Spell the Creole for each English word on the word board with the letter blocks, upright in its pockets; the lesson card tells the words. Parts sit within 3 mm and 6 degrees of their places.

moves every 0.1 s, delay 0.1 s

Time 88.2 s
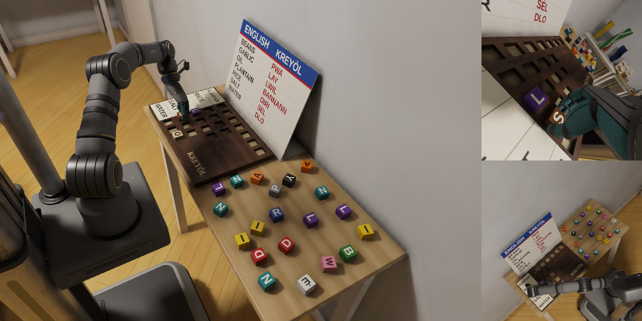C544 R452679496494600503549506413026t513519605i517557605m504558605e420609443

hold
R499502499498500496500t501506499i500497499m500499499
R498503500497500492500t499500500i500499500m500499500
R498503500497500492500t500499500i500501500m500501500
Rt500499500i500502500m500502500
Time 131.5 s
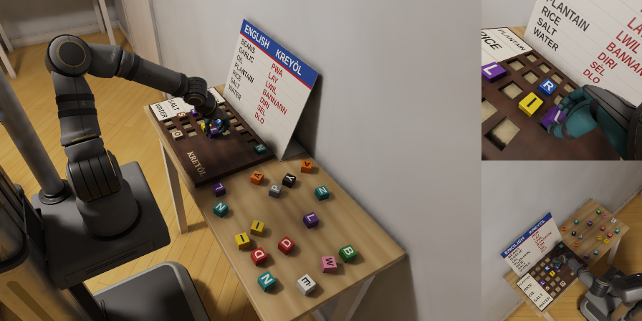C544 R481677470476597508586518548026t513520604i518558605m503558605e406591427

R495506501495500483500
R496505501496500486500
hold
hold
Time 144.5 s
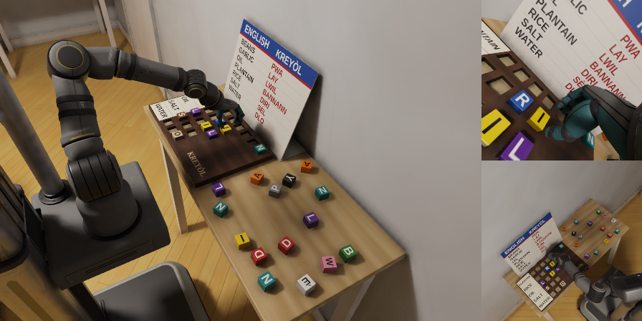C544 R496671470501600502588499547037t513514605i518564606m503563605e406596431

R542495454
R544497451500501500500
R544499451
R544499451500502500500
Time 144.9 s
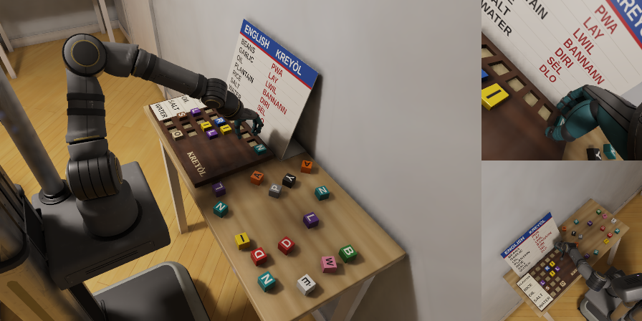C544 R512670453500600501589499546037t513514605i518564606m503563605e420590427

R543500451
R542500450
R541500449500501500500
R539499448
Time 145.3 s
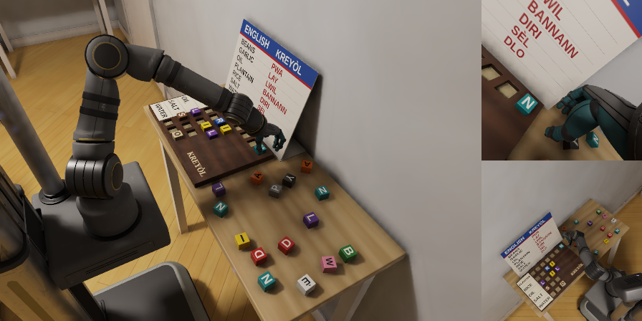C544 R527670435500600501590499544037t513514605i518564606m503563605e434590424

R538499447500501500500
R537499447500501500500
R536500445
R534500445500502500500
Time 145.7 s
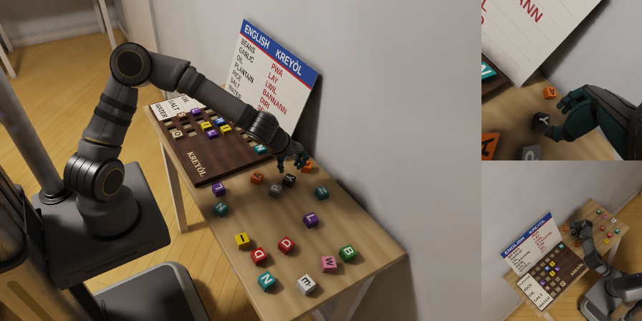C544 R540670415500600501590500544037t513514605i518564606m503563605e448593420

R532500444
R531500443
R530500442499501499500
R530500442
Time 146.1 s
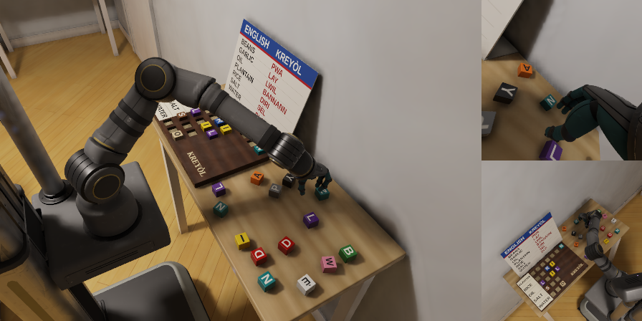C544 R552670394500600501591500542037t513514605i518564606m503563605e462599412

R529500442
R528502442500502500500
R527505443
R524511450
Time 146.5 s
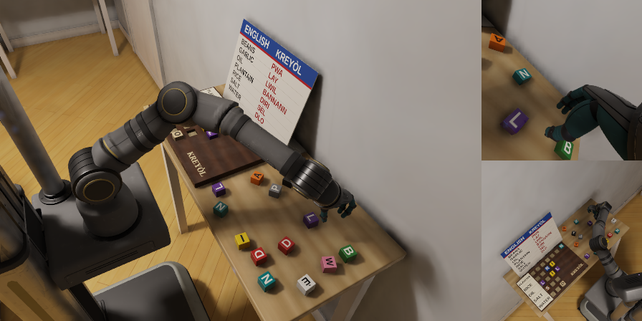C544 R562670373499600500591501541037t513514605i518564606m503563605e474608399

R520516458500501499500
R514518473
R508517485
R504512495
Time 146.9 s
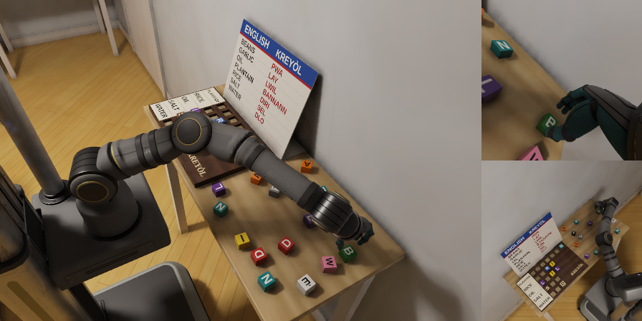C544 R567677361499600500592500540037t513514605i518564606m503563605e480617389

R501506498
hold
hold
R500500500
hold
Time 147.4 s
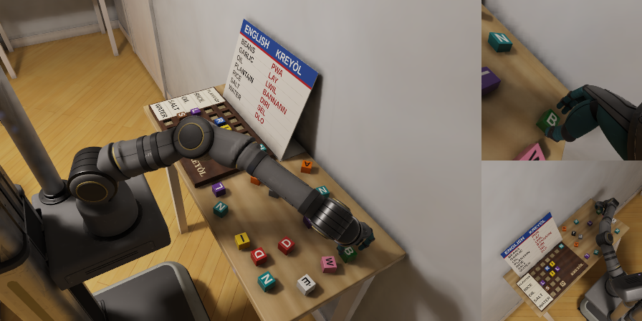C544 R568678361500600500592500540037t513514605i518564606m503563605e480617389

hold
hold
hold
R499500501
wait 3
R499508501500501500500t500505500i499496500m500497500
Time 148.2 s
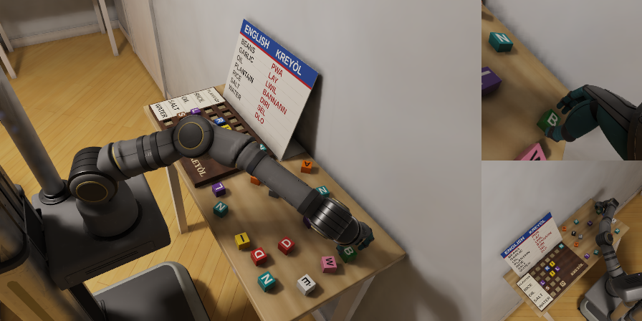C544 R567678361500600500592500540037t513514605i518564606m503563605e480617389

R499514501t500507500i499493500m500495500
R499514501t500507499i500493499m500495500
Rt499507499i500493499m500495500
Rt500503499i500497499m500499499
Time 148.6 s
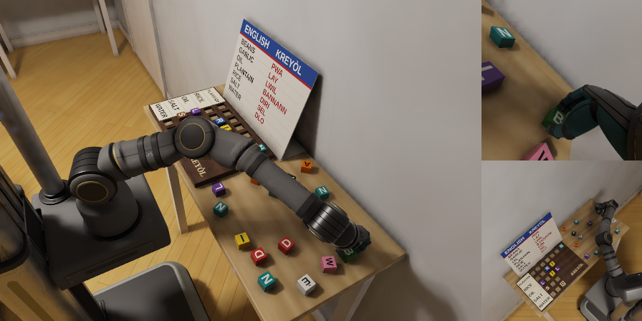C544 R567682361500600500592500539027t513519605i518559606m503559605e480618390

Rt500507498i500495499m500499499
R500499500t501511498i500493499m500497499
R500495500t501513497i500492498
R500487500
R500479500i499491498m501496499
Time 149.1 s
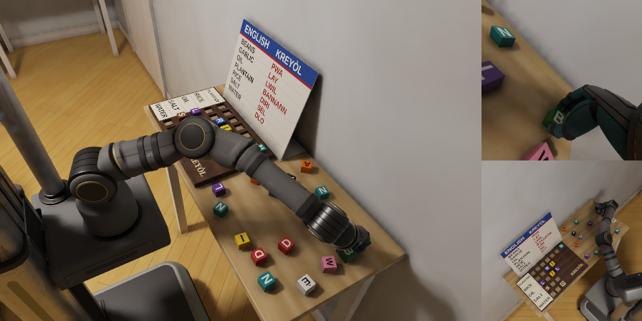C544 R567682361500600500592500539026t513520605i518558606m503559605e480618390

R500476500
R500477500
R500484500
hold
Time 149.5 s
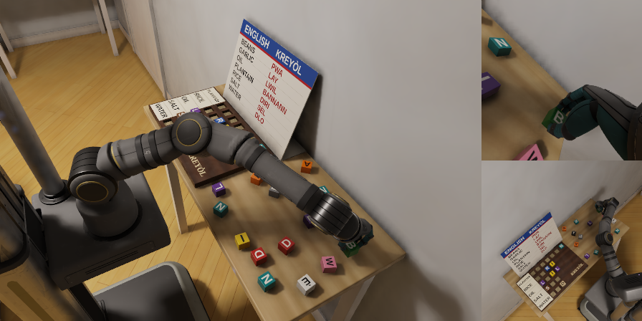C544 R567674361500600500592500539026t513520604i518558606m504559605e479615390

hold
hold
R497494505499499496500
R493488512498498492500
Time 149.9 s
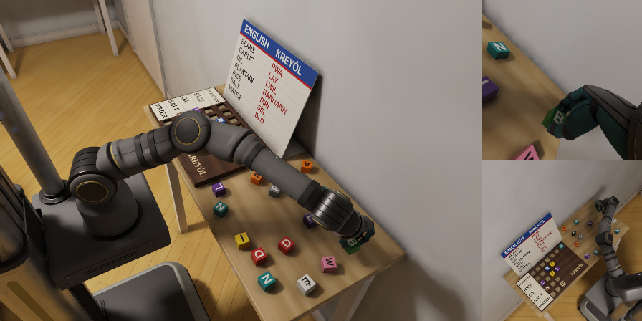C544 R567672361501600500592499539026t513520604i518558606m504559605e478614390

R484484527496497485500
R476486540495496482500e464458539
R469491551495496483500
R467496555496497487500
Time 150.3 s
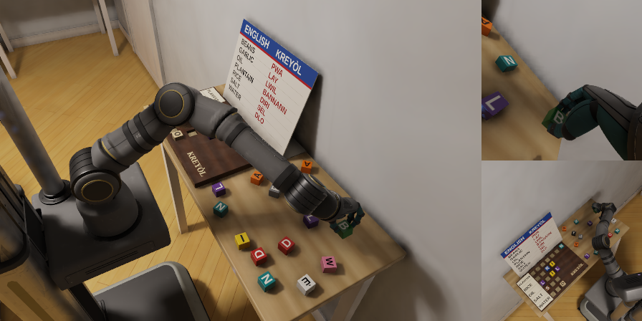C544 R560667374522597495588482544026t513520604i518558606m504559605e467600403

R467499556498498493500
R468501556499499497500
R468501556
R469501556t502511498e462482509
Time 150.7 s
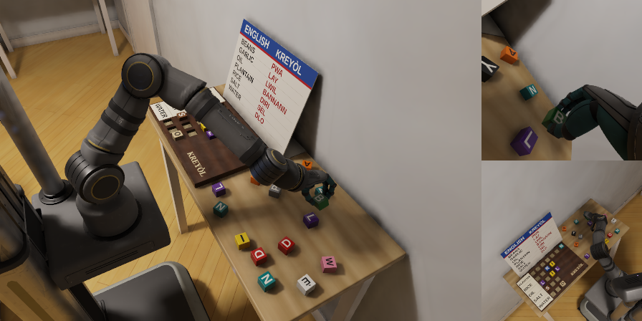C544 R549667395529595493586477546026t513520604i518558606m504559605e451589409

R469500556e464484505
R469500556e466486502
R469500556e469488499
R469500556e471491501
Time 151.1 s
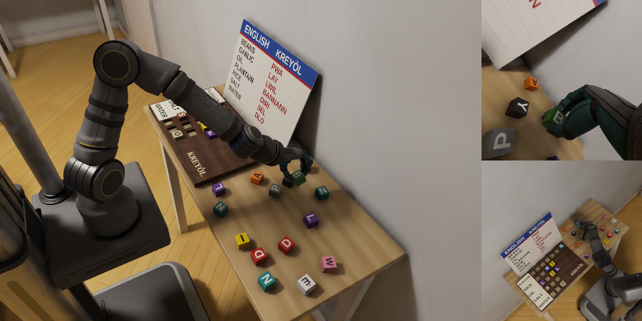C544 R538667416529595493586477546026t514520605i518558606m504559605e438584411

R469500556e473495504
R469500556e474498509
R469500556e474502514
R470500556
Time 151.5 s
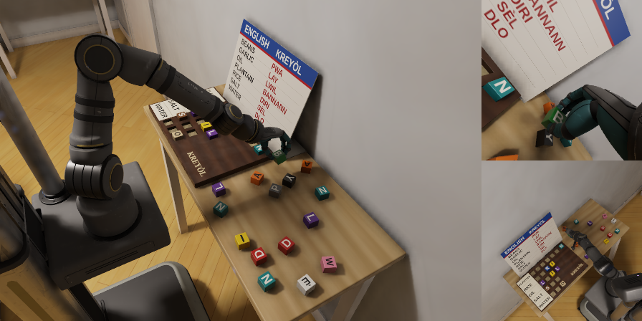C544 R526667436529596493586478546026t514520605i518558606m504559605e428583414

R470500556
R470500556
R469500555
R469500556
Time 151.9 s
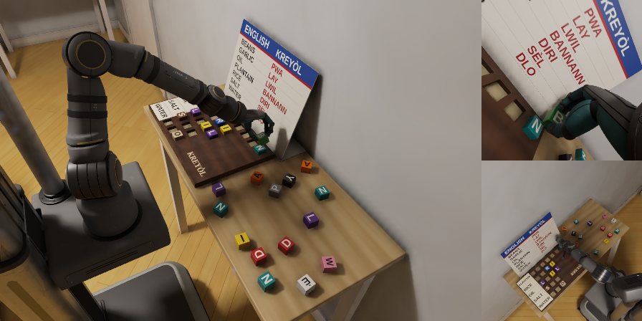C544 R515667457529596493586477546026t514520605i518558606m504559605e420585420

R469500556
R470500556
R470499556
R469500556
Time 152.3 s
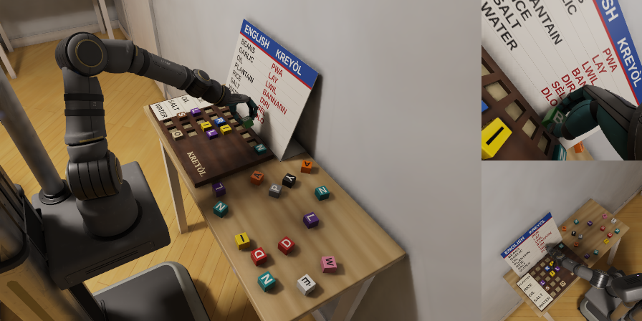C544 R504667478529596493586478546026t514520605i518558606m504559605e416588425

R469500555
R469500555
R470501555
R471503554
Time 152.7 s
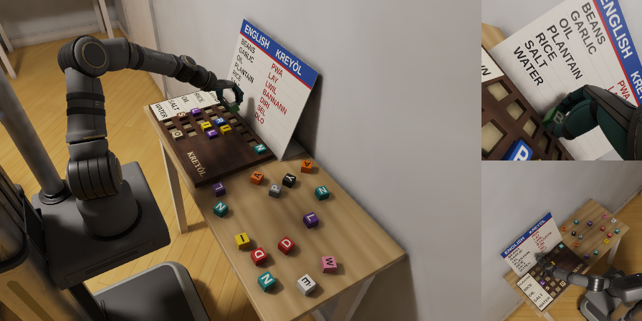C544 R493667499529596493586478546026t514520605i518558606m504559605e414594432

R474508549
R478512541
R486515526501499500500
R494516512
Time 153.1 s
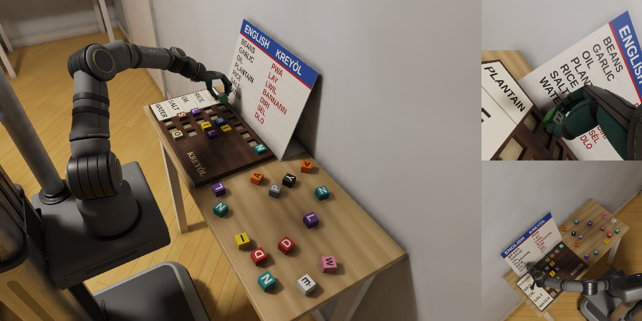C544 R484671514529596493586478546026t514520605i518558606m504559605e414603439

R499512502
hold
hold
hold
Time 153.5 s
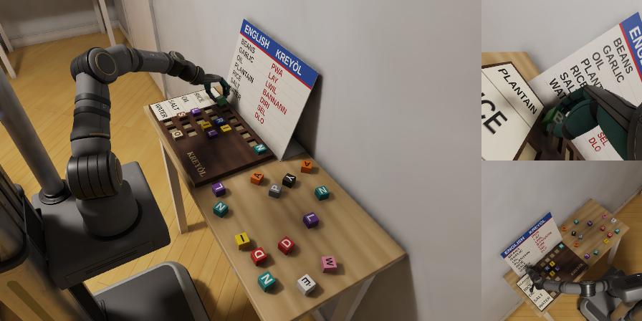C544 R484674515529596494586477546026t514520605i518558606m504559605e413605440

hold
hold
hold
R502499499
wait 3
R500504499499499501500
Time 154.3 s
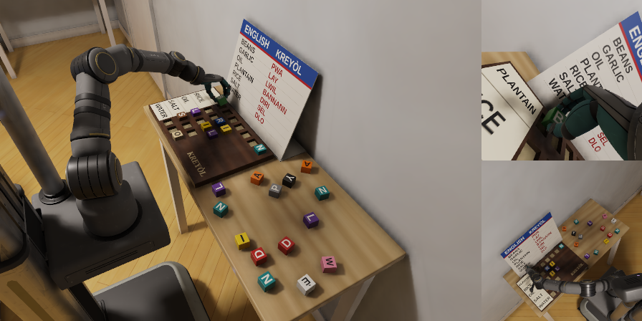C544 R484674515529596494586477546026t514520605i518558606m504559605e413605440

R500507499499498501500
R500507499
R499504499499499500500
R498502500
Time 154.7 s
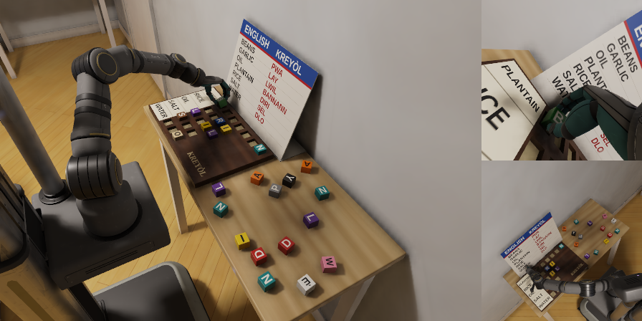C544 R484676515528596493585478548026t514520605i518558606m504559605e414605441

R497501500500500501500
R499502500501500504500
R502503499502500507500
R506504498504500513500t500512497i500492498m499497498
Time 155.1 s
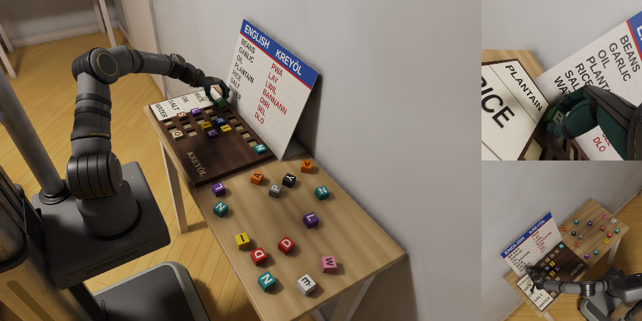C544 R484677515524597494586481548026t514520605i518558606m504559605e415605440

R507505497505500517500
R506503497504500514500
hold
hold
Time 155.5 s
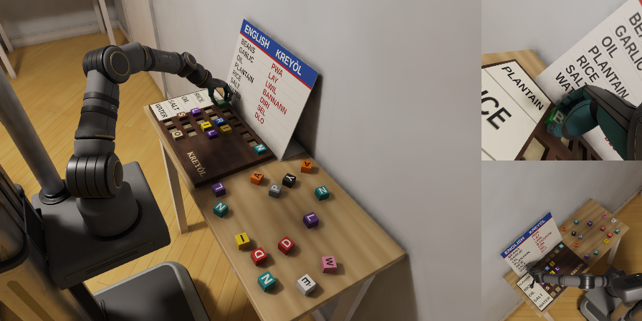C544 R485679515509600498588493547026t514520605i518558606m503559604e423602438

R501499500
hold
hold
R503501498502500505500t500509498i500494498m500497499
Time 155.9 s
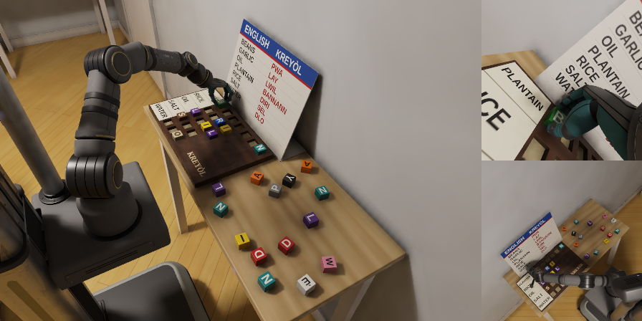C544 R485679515509600498588493547026t514520605i518558606m503559604e423602438

R504503498503500508500t500503500i500498500m500499500
R504502498503500508500t500499500i500501500m500501500
Rt500499500i500501500m500502500
Rt500498500i500502500m500502500
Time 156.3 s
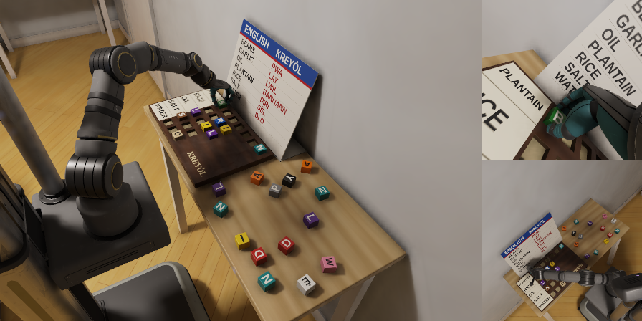C544 R485680514501600501588499547028t514519605i518559606m503560605e427601437

Rt500498500i500502500m500503500
Rt500496500i500505500m500504500
R500499499i500504500m500502501
R500494499t499498500
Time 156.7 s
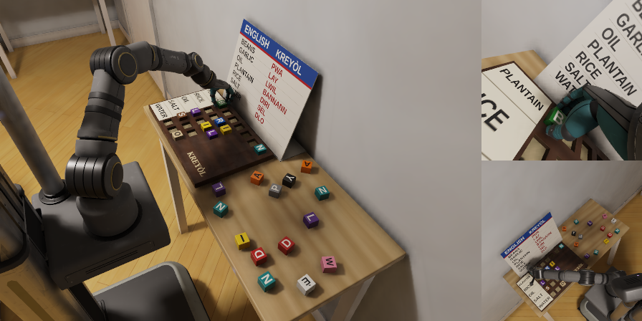C544 R485680514500600501588499547036t513515605i518564606m503564605e427601437

R501488498
R504481493500501500500m501500500
R508478486501503500500i500499500
R515480472501507500500
